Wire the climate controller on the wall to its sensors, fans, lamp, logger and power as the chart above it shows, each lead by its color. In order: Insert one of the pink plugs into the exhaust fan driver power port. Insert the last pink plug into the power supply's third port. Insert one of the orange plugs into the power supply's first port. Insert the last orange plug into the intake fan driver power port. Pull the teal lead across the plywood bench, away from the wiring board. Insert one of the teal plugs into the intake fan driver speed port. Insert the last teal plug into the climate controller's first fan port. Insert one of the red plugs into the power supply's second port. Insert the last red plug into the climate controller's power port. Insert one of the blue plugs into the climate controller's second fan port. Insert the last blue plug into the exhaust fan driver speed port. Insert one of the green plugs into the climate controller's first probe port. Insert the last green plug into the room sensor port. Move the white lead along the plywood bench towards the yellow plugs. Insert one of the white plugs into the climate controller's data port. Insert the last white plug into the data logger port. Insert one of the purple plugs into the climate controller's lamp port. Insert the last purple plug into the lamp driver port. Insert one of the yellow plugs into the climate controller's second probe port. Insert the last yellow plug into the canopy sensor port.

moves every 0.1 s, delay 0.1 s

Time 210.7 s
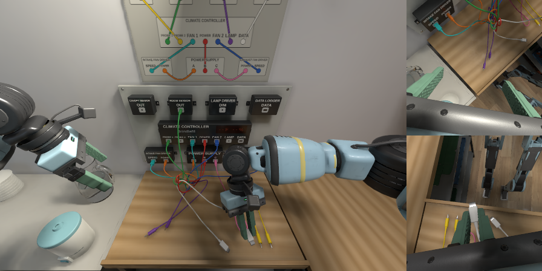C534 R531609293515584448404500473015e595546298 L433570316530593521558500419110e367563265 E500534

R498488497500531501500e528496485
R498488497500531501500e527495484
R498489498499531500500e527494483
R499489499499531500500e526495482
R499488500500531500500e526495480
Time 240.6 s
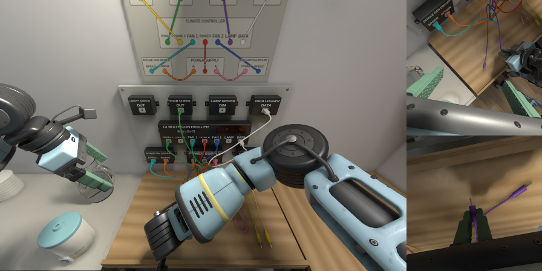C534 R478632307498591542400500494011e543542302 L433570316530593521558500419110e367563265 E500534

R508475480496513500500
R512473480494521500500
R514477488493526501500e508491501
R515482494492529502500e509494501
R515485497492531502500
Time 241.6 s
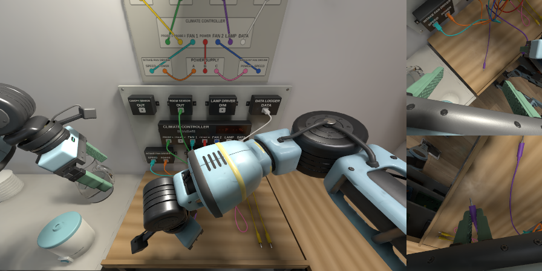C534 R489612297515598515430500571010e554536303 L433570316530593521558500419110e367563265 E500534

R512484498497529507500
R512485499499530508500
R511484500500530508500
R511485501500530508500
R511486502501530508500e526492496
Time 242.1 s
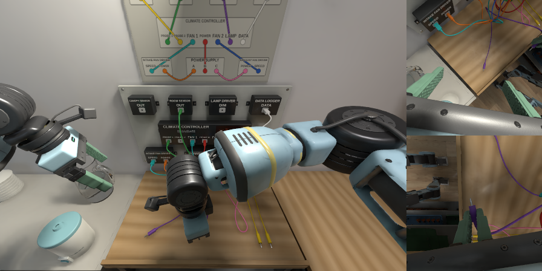C534 R496604296507600505479497598010e567533303 L433570316530593521558500419110e367563264 E500534

R511486503501530508500e525491495
R511486505501530508500e524491494
R511487507501530508500
R511488509502530507500
R511488511502530507500
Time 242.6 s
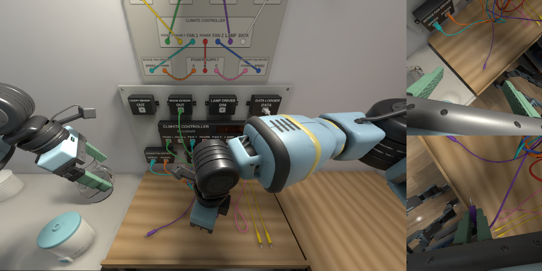C534 R502596298494600507535496594010e581529300 L433570316530593521558500419110e367563264 E500534

R512489514503530507500
R513490517504530507500
R513491522504530507500e518493492
R513492526505530507500
R513494531506530505500
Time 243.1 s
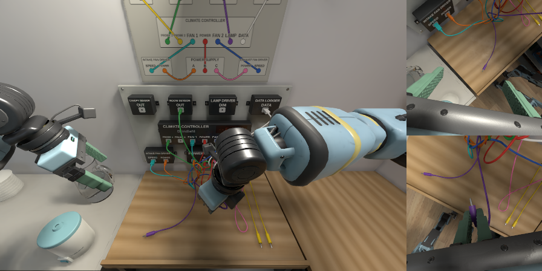C534 R507591305489598517576498565010e591527296 L433570316530593521558500419110e367563265 E500534

R514497536506529503500
R516496543507528502500
R517495547507526501500e499498500
R516495546505519501500e499498500
R515495544504512501500e499499500
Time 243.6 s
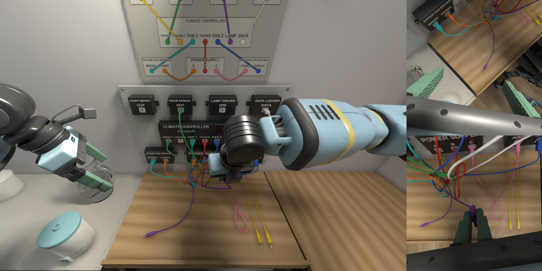C534 R516588327497594534599499512010e594526295 L433570316530593521558500419110e367563265 E500534

R514495543502507500500
R512495540501503500500
R509497531
R506498522
R503499511
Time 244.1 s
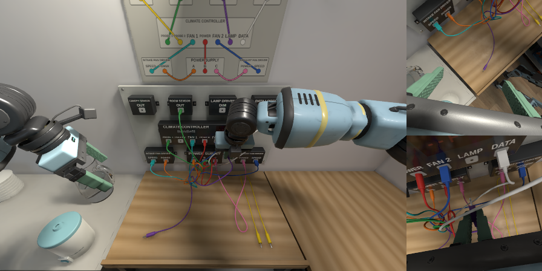C534 R523586349500593537600500499010e593527296 L433570316530593521558500419110e367563264 E500534

hold
hold
R504500509500501500500
R508501518499501500500
R508502521498501500500
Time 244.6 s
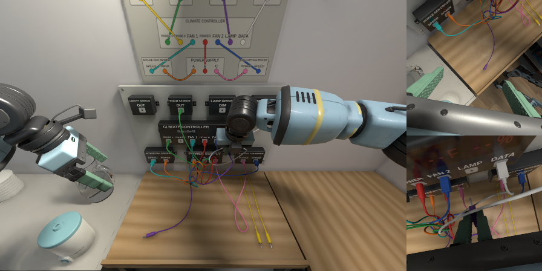C534 R524586353501593537600500499010e592528297 L433570316530593521558500419110e367563265 E500534

R506502519
R503501516
R501500513500500500500e492499503
R500500511
R500499510
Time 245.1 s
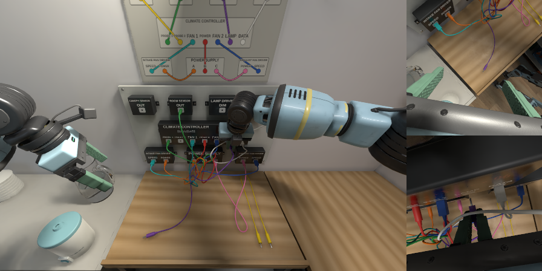C534 R527587362501594535600500498010e589530298 L433570316530593521558500419110e367563265 E500534

R500500509
R500499510
hold
hold
hold
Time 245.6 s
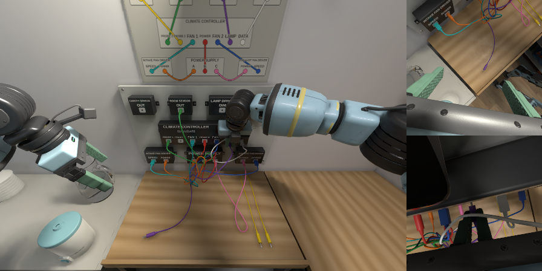C534 R527587366501594534600499498010e587531299 L433570316530593521558500419110e367563265 E500534

R501499508
R500500512502500500500
R500500512503500500500
hold
R500499505
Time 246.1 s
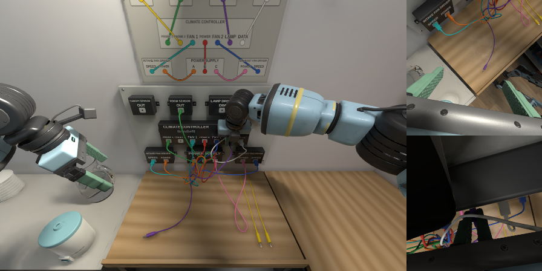C533 R527587368501594535600499499010e585531300 L433570316530593521558500419110e367563265 E500534

R500499502501501501500
R500499500
R500499498500500500500
R500499498
hold
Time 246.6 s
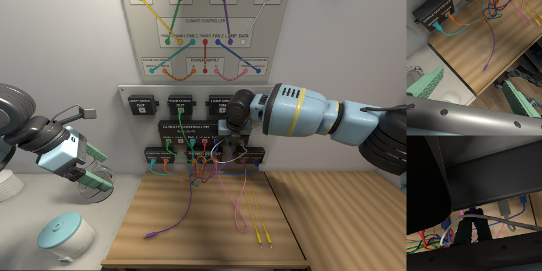C534 R527587367501594535600500498010e586531299 L433570316530593521558500419110e367563264 E500534

R500499498
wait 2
R500499502
R500499505
R501499506
hold
R501499503
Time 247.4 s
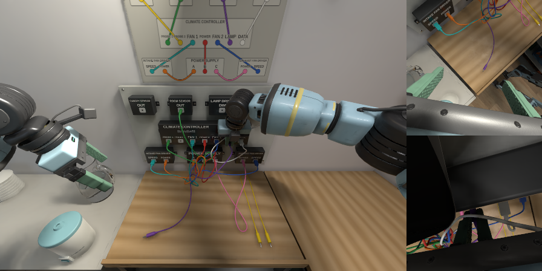C533 R527587368501594534600499499010e585532300 L433570316530593521558500419110e367563265 E500534

R500500501502500500513
R500499500
hold
hold
R500499499
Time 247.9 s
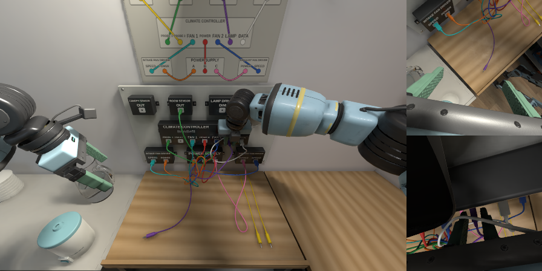C534 R527587368501594535600499499023e586531299 L433570316530593521558500419110e367563264 E500534

R500491496
R500481491e504487496
R500474484e506482494
R500473475e510482492
R500477462e517484489
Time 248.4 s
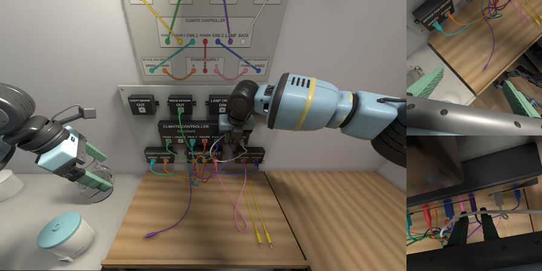C534 R527578362501593536600499498023e588527298 L433570316530593521558500419110e367563265 E500534

R500487449e522488488
R500489443e522486485
R499491441e519487486
R495493441500498500500e514488488
R490500442500494500503e508492492
